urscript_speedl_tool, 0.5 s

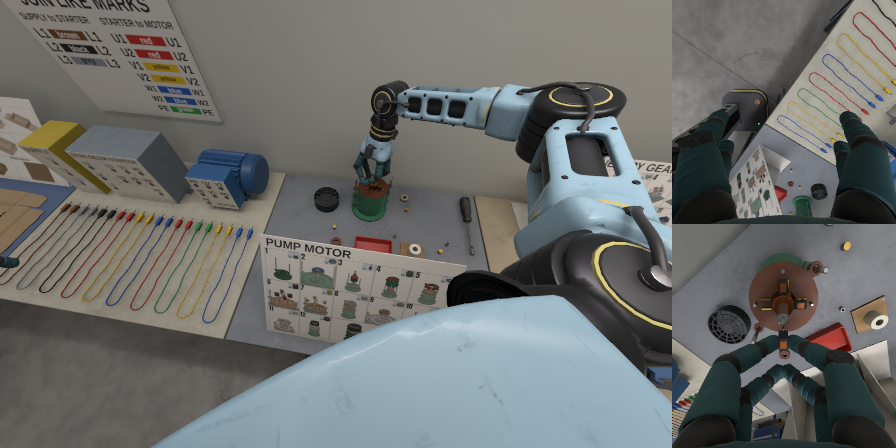R 97 500 479, -11 98 -13, 77 0 -64, 4, tips 19 -10 130, 19 10 131, -19 4 131, -19 -6 130. L -495 331 75, 0 100 0, -44 0 90, 112, tips 19 66 131, 19 -66 131, -19 -66 131, -19 66 131. Base. Head -26 57. Camera 685, 0 84 54, 100 0 0

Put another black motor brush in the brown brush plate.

speedl(in_tool([0.011, 0.003, 0.063, 0.24, 0.00, -0.04]), a=5) # right
rq_move(255) # right
set_thumb([0.000, 0.000, 0.000]) # right
set_index([0.000, 0.000, 0.000]) # right
set_middle([0.000, 0.000, 0.000]) # right
set_ring([0.000, 0.000, 0.000]) # right
speedl(in_tool([0.001, 0.001, 0.000, 0.00, 0.00, 0.00]), a=5) # left
rq_move(0) # left
set_thumb([0.000, 0.000, 0.000]) # left
set_index([0.000, 0.000, 0.000]) # left
set_middle([0.000, 0.000, 0.000]) # left
set_ring([0.000, 0.000, 0.000]) # left
set_base([0.000, 0.000, 0.000])
set_head([0.00, 0.00])
